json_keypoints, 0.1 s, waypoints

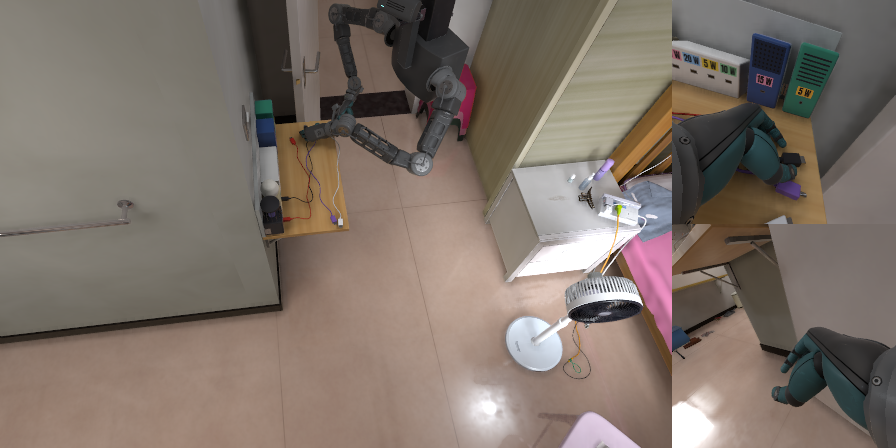R 301 -121 546, 6 74 -67, 100 -8 0, 14, tips 15 27 124, 15 68 126, 6 43 74, -10 40 66. L 601 6 814, 1 -74 -67, -100 -2 0, 19, tips 15 -23 124, 15 -71 126, 6 -43 74, -10 -41 66. Base. Camera 1180 1245 2357, -26 -43 -87, -87 49 1
{"right": {"points": [294.0, -210.4, 626.2, 284.2, -120.0, 546.1, 318.0, -122.8, 546.0], "thumb": [15.4, 26.6, 124.3], "index": [15.2, 67.5, 125.6], "middle": [6.4, 43.5, 74.1], "ring": [-9.8, 40.1, 65.7]}, "left": {"points": [598.9, 94.9, 894.5, 581.2, 5.5, 814.1, 619.9, 6.2, 814.1], "thumb": [15.2, -23.4, 124.1], "index": [14.8, -70.8, 125.7], "middle": [6.3, -43.2, 74.1], "ring": [-10.1, -40.7, 65.9]}, "base": [0.0, 0.0, 0.000]}

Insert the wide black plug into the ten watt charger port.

{"right": {"points": [293.9, -210.1, 627.2, 284.7, -120.1, 546.5, 318.7, -123.1, 546.5], "thumb": [15.8, 26.0, 124.3], "index": [14.7, 67.8, 125.5], "middle": [6.2, 43.5, 74.1], "ring": [-9.8, 40.5, 64.7]}, "left": {"points": [599.7, 94.7, 894.9, 582.1, 5.3, 814.5, 620.5, 5.9, 814.5], "thumb": [15.0, -23.4, 124.1], "index": [14.5, -71.0, 125.7], "middle": [6.1, -43.3, 73.5], "ring": [-10.1, -40.4, 65.0]}, "base": [-0.5, -0.1, 0.000]}
